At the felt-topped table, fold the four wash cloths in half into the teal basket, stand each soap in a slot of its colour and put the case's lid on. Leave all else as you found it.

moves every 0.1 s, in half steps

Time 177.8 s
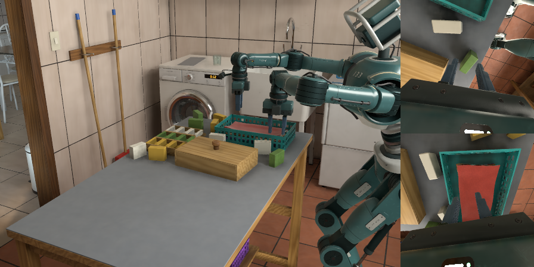C520 R539634694500600500526500597035e604588730 L570641634500600500593500462040e581578560

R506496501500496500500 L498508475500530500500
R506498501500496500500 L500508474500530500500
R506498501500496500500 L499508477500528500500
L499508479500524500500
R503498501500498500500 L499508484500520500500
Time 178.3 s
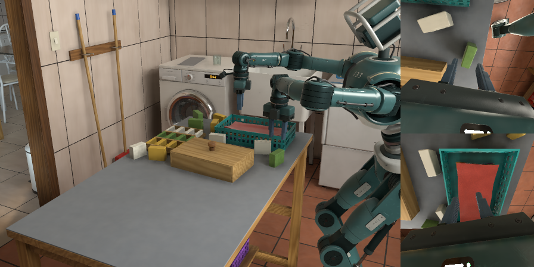C520 R540633694500600500522500597038e604587732 L570643628500600501580500441040e583581554

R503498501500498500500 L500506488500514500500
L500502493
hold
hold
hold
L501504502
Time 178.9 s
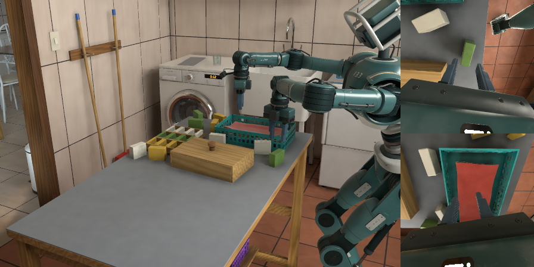C520 R540633694500600500522500598038e604587732 L570644626500600501575500434040e584581552

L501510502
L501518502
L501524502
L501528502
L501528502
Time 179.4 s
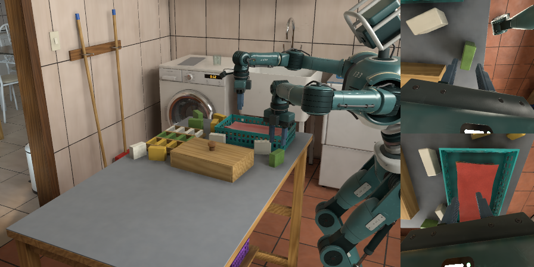C520 R540633694500600500522500598038e604587732 L570649626500600501575500434040e583584553

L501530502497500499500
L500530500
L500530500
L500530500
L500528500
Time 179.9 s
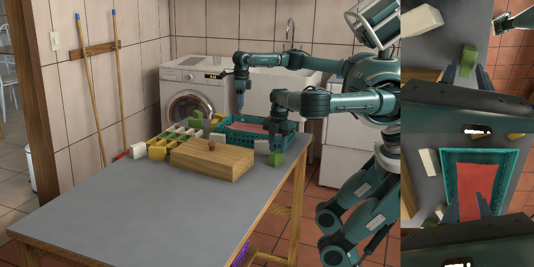C520 R540633694500600500522500598038e604587732 L570657626500600499575499434040e582588554

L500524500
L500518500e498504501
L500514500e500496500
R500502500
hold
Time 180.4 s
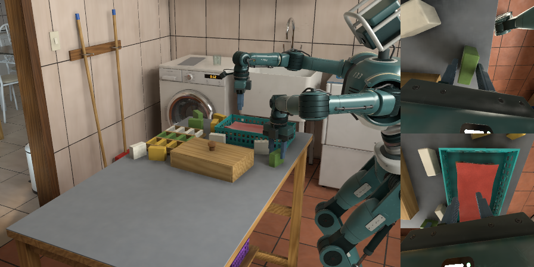C520 R540633694500600500522500598038e604588732 L570662626500600499575499434040e581589555

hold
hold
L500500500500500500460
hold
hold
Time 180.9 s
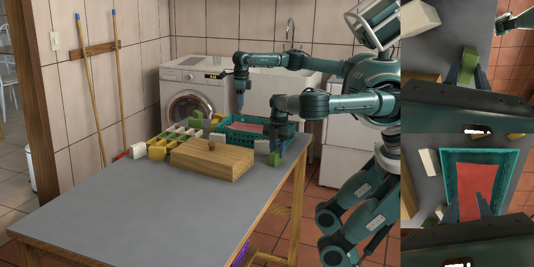C520 R540633694500600500522500598038e604588732 L570662626500600499575499434028e581589555

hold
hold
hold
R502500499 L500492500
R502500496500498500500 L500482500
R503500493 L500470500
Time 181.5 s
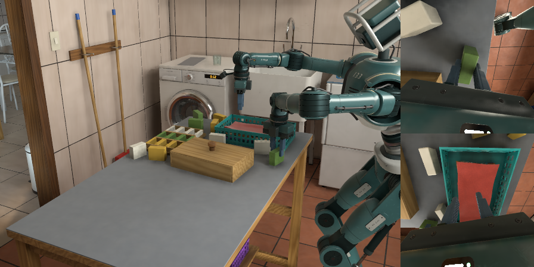C520 R541633694500600500521500598038e604588732 L570659626500600499575499434028e582588555

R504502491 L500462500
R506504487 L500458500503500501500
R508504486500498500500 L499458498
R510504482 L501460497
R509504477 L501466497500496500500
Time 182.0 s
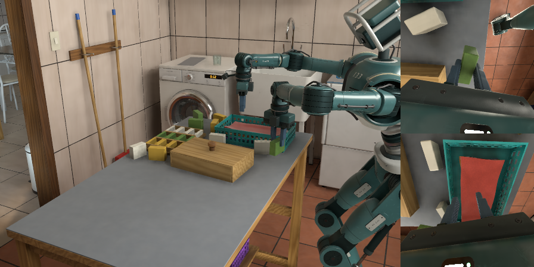C520 R542634690500600500520500598038e604588731 L570649626500600501575501434028e583584553

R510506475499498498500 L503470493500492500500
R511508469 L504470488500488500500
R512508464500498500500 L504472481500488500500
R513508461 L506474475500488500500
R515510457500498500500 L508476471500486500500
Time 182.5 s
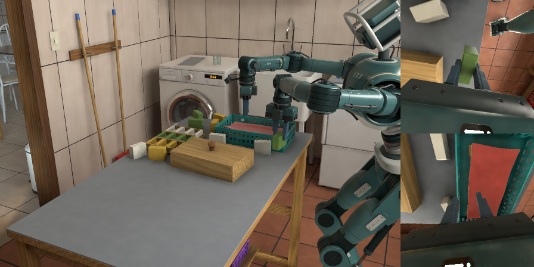C520 R546636680500600500518500598038e603589728 L571641621500600501582501443028e586581548

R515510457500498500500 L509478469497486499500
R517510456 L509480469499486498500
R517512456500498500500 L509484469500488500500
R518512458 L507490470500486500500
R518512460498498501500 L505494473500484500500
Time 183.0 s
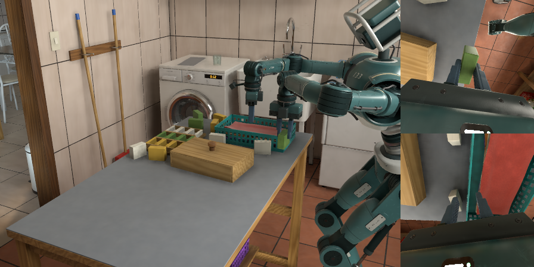C520 R550639668500600500516500599038e601591723 L573637613500600501589500455028e592580540

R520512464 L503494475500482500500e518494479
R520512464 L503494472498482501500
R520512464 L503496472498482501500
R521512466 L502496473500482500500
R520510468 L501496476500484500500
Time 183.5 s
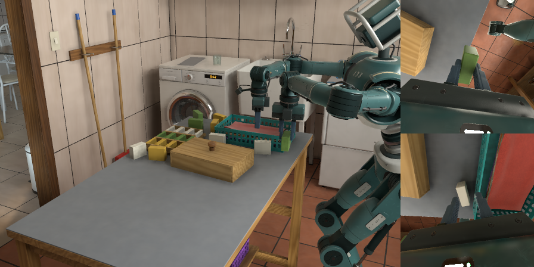C520 R556642658500600500516500599038e600592720 L574636605499600500596501471028e597580534

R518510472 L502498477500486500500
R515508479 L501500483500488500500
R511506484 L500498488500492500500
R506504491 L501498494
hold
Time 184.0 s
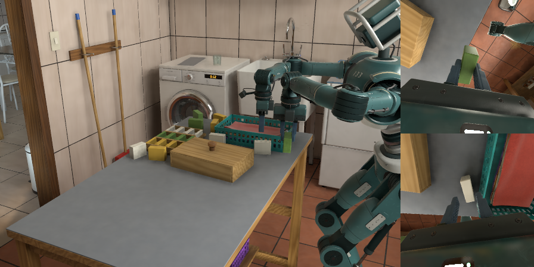C520 R559644654500600500516500599038e599593717 L574635602499600500598501478028e600581531

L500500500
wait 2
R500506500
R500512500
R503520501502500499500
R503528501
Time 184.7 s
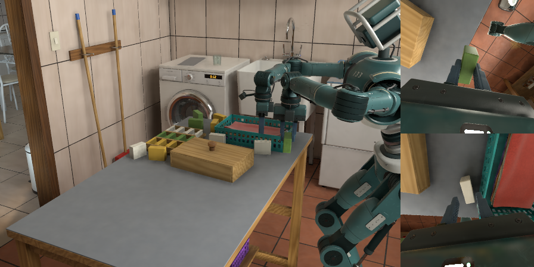C520 R559647654500600500516500599038e599594717 L574636602499600500598501478028e600581531

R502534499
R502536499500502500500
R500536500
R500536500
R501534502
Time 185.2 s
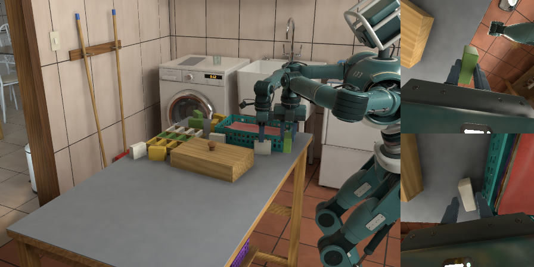C520 R559656653501600500517500599038e599599717 L574636602499600500598501478028e600581531

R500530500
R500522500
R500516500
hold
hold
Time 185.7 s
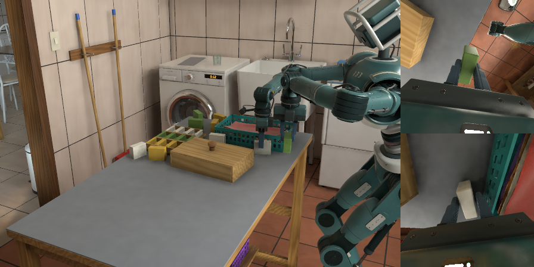C520 R559662653500600500517500599038e599602717 L574636602499600500598501478028e600581531

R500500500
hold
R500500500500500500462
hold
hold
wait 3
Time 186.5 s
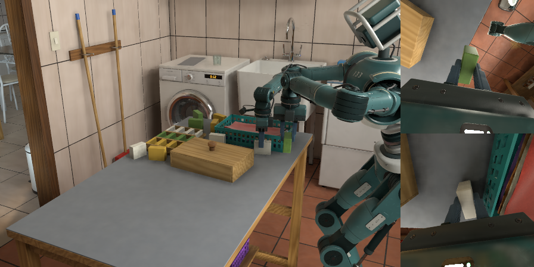C520 R559662653500600500517500599028e599602717 L574636602499600500598501478028e600581531

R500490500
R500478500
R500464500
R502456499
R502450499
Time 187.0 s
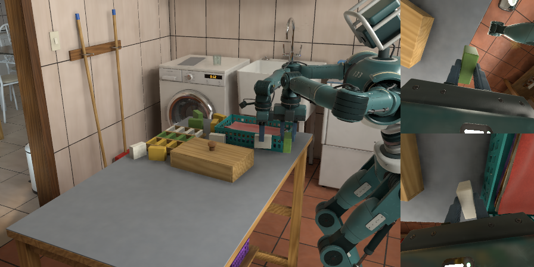C520 R559655653500600500517500599028e599598717 L574636602499600500598501478028e600581531

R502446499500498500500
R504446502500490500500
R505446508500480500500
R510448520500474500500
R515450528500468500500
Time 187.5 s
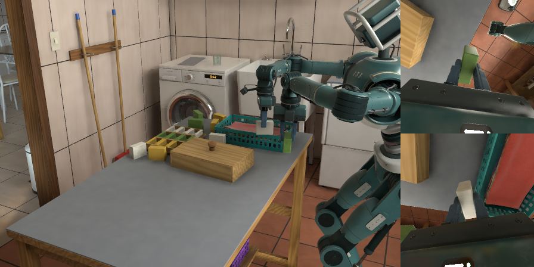C520 R561639656500600500501500600028e600591720 L574636602499600500598501478028e600581531

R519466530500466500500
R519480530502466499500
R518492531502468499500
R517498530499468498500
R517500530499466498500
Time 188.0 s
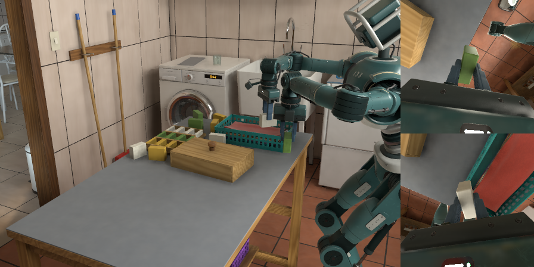C520 R566635664500600500472500596028e603589729 L574636602499600500598501478028e600581531

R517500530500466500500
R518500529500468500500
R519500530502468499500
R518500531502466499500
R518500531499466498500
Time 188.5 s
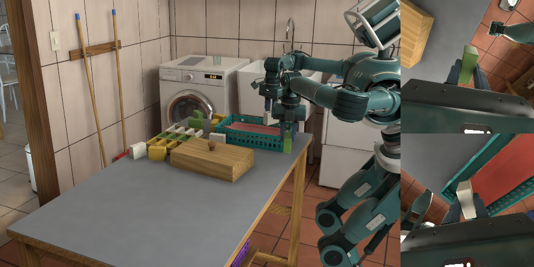C520 R571636673500600500440499580028e607590737 L574636602499600500598501478028e600581531

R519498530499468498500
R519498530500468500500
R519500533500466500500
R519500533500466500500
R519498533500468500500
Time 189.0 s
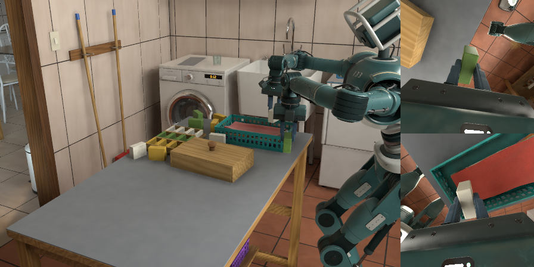C520 R576636681499600500420500560028e612591746 L574636602499600500598501478028e600581531

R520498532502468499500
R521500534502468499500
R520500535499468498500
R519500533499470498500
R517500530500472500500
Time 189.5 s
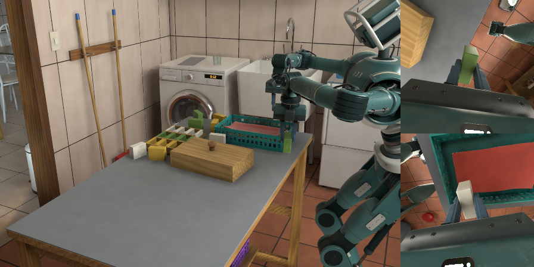C520 R582635690500600500406500533028e619592754 L574636602499600500598501478028e600581531

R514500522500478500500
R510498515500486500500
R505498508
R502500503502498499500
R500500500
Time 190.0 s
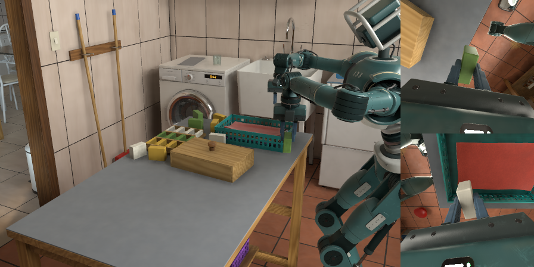C520 R584636694500600500402500521028e622592757 L574636602499600500598501478028e600581531

R499498498500500500500
hold
hold
R500500500 B500499500
B498497502
B496493504
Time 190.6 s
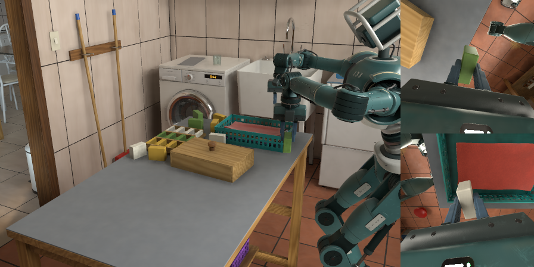C520 R584636694500600500402500521028e622592758 L574636602499600500598501478028e601581531

B494489505
B492485506
B490481508
B489478510
B487475512
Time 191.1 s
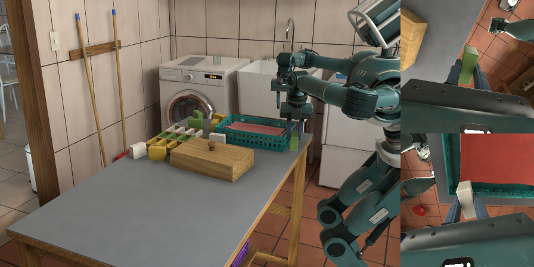C520 R589635699500600500402500519028e626592764 L582636607499600500598501481028e610581537

B486472513
B484470514
B483468515
B482466516
B482464516
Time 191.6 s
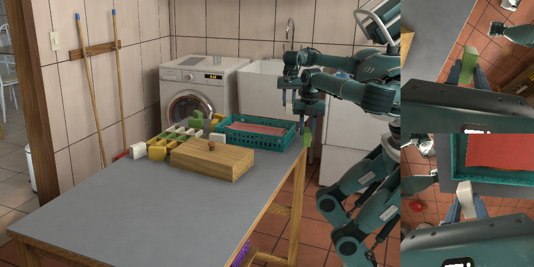C520 R597635708500600500401500514028e631592776 L594636616499600500599501486028e628581549

B481462517
B481462518
B480462518
B480462517
B481462517
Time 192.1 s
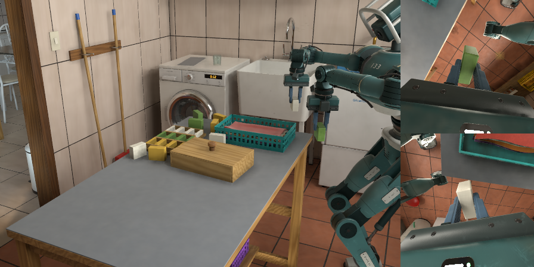C520 R607636721500600500400500507028e636592791 L611636629499600500600501492028e649581564

B481462517
B481464517
B482466516
B484468515
B485469514
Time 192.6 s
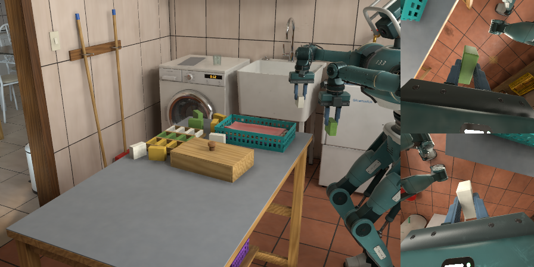C520 R617635735500600500400500500028e641592806 L627636643499600500600501499028e667581580

B486472513
B487475511
B488479510
B490482508
B492485507
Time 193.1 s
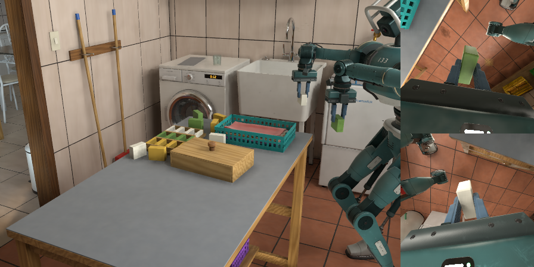C520 R622635744500600500400500496028e643592815 L636635653499600500600501503028e679581591

B495489505
B497493503
L499500498 B498497502
hold
B500498501
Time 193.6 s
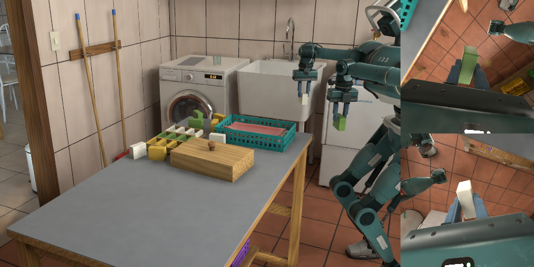C520 R623636747500600500400500495028e643592818 L638636655499600500600501505028e682581594

B500496502
B500494504
B501492506
B501491507
B501489508
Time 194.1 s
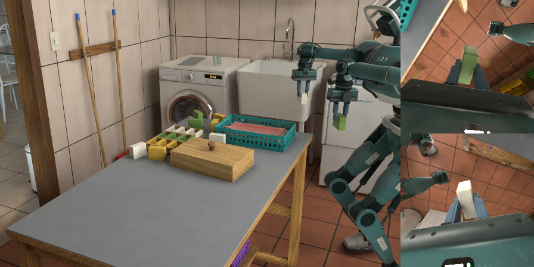C520 R622636748500600500400500493028e641592820 L638636657499600500600501506028e684581597

B500488509
B500486510
B501484511
B502482513
B502481514
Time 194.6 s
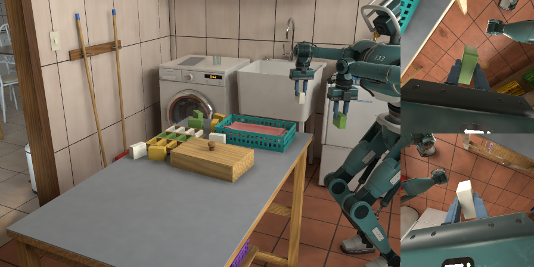C520 R620635752500600500401500489028e636592825 L640636662499600500599501510028e688581603

B501480515
B501479516
B501477518
B502475519
B502474519
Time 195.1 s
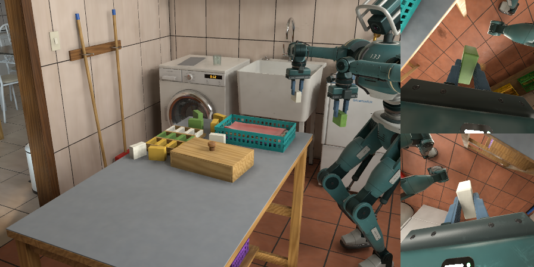C520 R617635757500600500401500483028e628592831 L642636669499600500599501517028e694581613

B502473520
B502471521
B502470522
B502469523
B503468524
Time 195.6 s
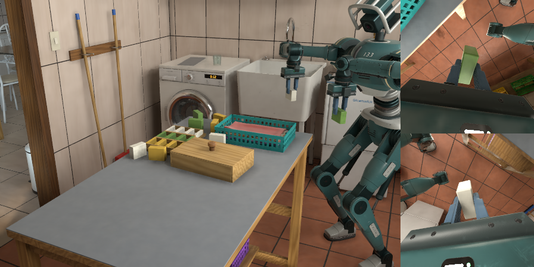C520 R612635764500600500403500475028e617592838 L645636678499600500597501525028e700581627

B503467525
B503466526
B502465526
B502464527
B503463527
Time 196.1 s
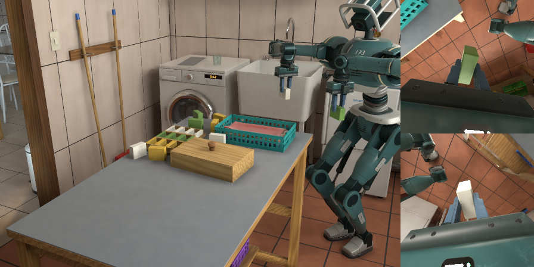C520 R605635772500600500406500465028e603592846 L646636689499600500594501534028e706581644

B503462528
B503462528
B503461529
B503461529
B503460529
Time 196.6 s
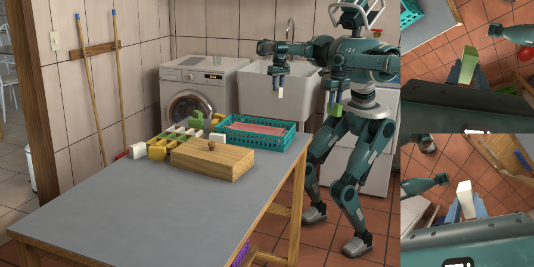C520 R597635778500600500410500456028e586592853 L647636700499600500590501543028e711581663

B503460529
B504460530
B504460530
B503460530
B503460530
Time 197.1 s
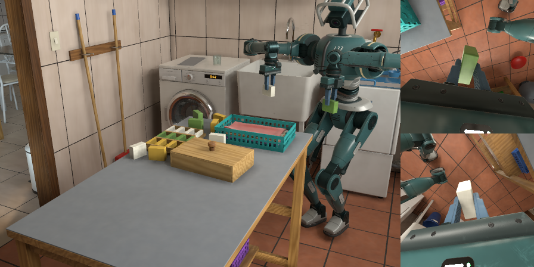C520 R586636786500600500416500445028e568592858 L645636714499600500584501554028e714581684

B503460530
B503459530
B503459530
B503460530
B503461529
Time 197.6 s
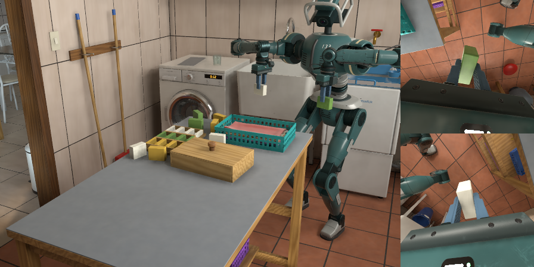C520 R577635791500600500422500437028e550592861 L643635726499600500578501563028e715581705

B504461529
B504462528
B503462528
B502463528
B503463528
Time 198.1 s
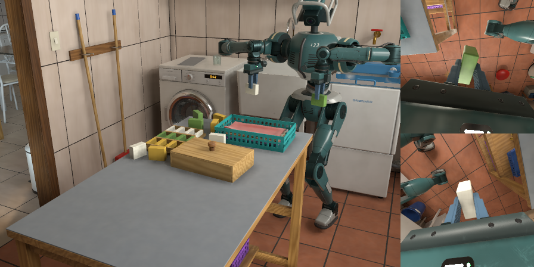C520 R567636795500600500430500429028e532592861 L639636738499600500571501571028e713581725

B503464526
B503465526
B502466525
B502467525
B502468524
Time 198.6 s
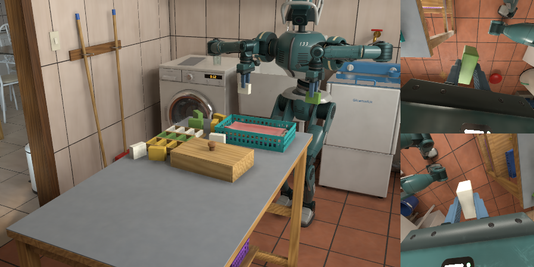C520 R556635798500600500438500421028e516592861 L634636749499600499562501578028e709581742

B503469523
B503470522
B502471521
B502473520
B502474519
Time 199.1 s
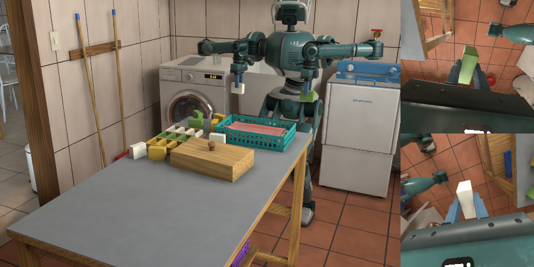C520 R547635800500600500445500417028e502592859 L630635758499600499556501583028e705581757

B502475519
B501477518
B501478516
B501480515
B501481514
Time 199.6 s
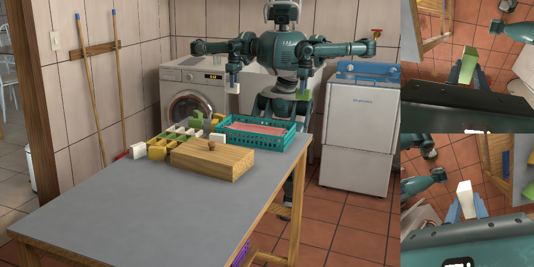C520 R541635801500600500450500413028e492592856 L626636764500600499550501587028e701581768

B501483513
B501484511
B501486510
B501488509
B501490508
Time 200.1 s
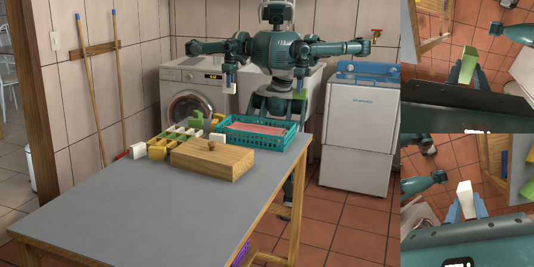C520 R536636801500600500454500411028e485592854 L623636768500600499546501589028e698581775

B501491507
B500493505
B500494504
B500496503
hold
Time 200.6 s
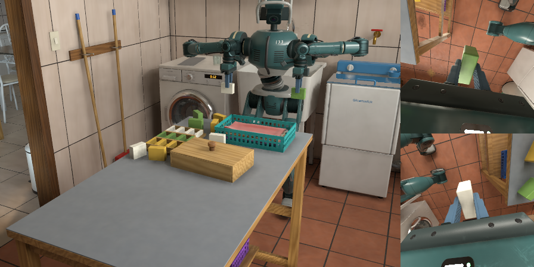C520 R534635801500600500456500410028e482592853 L621636770500600499545501590028e696581778

hold
B500499501
B500496503
B501494504
B501493505
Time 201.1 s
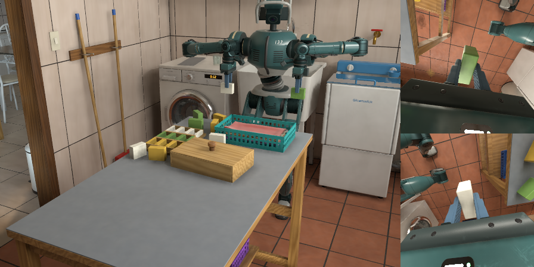C520 R534635801500600500456500410028e481592853 L621636770500600499544501590028e696581780

B500492506
B500490507
B501488508
B501486510
B501485511
